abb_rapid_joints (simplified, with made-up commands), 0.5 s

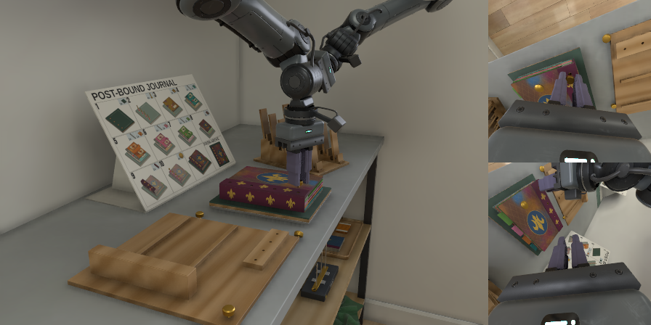R joints 5 75 -44 130 -21 0 133, 337 -145 1061, 30 79 -54, 16 52 84, 13. L joints 68 10 -112 104 -70 -27 154, 282 12 910, 0 0 -100, 50 87 0, 16. Torso joints 663. Base. Camera 23 872 1220, 39 -87 -29, -91 -41 -1
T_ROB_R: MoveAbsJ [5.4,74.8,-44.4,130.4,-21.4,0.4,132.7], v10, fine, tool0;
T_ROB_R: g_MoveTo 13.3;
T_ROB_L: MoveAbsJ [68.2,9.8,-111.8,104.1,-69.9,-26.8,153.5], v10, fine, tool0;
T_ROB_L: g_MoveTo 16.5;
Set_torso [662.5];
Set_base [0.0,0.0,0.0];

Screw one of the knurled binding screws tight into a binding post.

T_ROB_L: MoveAbsJ [67.1,9.8,-112.6,102.3,-68.4,-27.5,151.7], v30, fine, tool0;
T_ROB_L: g_MoveTo 10.4;
Set_base [-0.1,-0.1,0.0];
